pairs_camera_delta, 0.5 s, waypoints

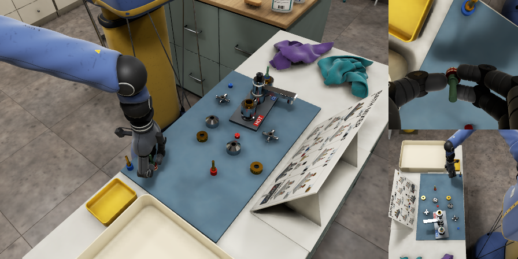R -125 108 997, 7 66 75, 23 -74 63, 9, tips 0 -19 159, 15 14 160, -15 12 160. Camera 885, -7 -67 -74

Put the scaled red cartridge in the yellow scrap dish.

position x=-89 y=+66 z=-31 rotation rx=+0.6 ry=+12.7 rz=+14.7 grip=-9 thumb thumb_x=+0 thumb_y=+4 thumb_z=-2 index index_x=+0 index_y=-6 index_z=-4 middle middle_x=+0 middle_y=-1 middle_z=-1
